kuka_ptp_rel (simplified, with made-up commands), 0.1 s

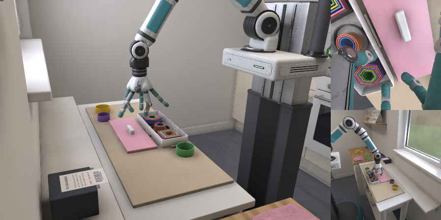R joints 13 43 106 0 31 65, 553 -110 92, -2 1 -100, 20 -98 -1, 61, tips 0 -38 146, 112 -37 129, 23 31 146, -23 31 147, -110 -36 132. Torso joints 776. Base. Camera 931 947 496, -40 -85 -34, -91 41 2

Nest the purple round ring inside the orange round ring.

PTP_REL {A1 1.37, A2 2.01, A3 -4.34, A4 -0.05, A5 2.48, A6 -5.36}
GRIP(60.8)
